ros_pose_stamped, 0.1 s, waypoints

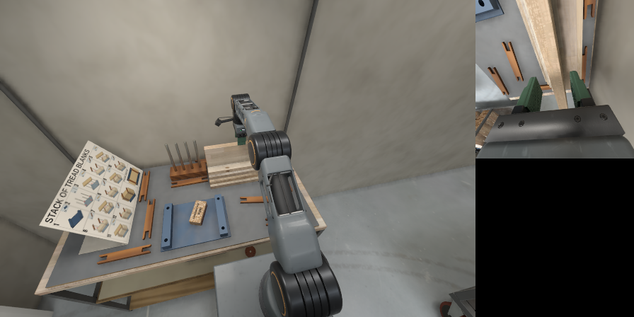R 676 3 266, 0 0 -100, 100 0 0, 50. Base. Head -12 46. Camera 19 150 817, 68 -14 -72, -20 -98 0
pose: {position: {x: 0.6757, y: 0.0026, z: 0.2663}, orientation: {x: -0.708, y: -0.706, z: 0.002, w: 0.000}}
gripper: {position: 0.0502}
base: {forward: 0.0000, left: 0.0000, turn_left: 0.000}
head: {pan: -0.203, tilt: 0.798}

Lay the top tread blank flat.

pose: {position: {x: 0.6785, y: 0.0061, z: 0.2417}, orientation: {x: -0.709, y: -0.705, z: 0.002, w: 0.000}}
head: {pan: -0.204, tilt: 0.797}
